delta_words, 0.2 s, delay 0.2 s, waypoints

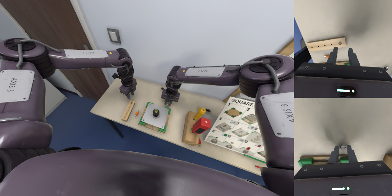R 154 612 390, 0 100 -1, 95 0 -30, 23. L -113 540 407, 0 100 0, 51 0 86, 30. Base. Camera 640, 0 81 58, 100 0 0

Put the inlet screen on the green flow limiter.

R left 1 down 11 away 1 tipaway 0 L right 0 B500501500
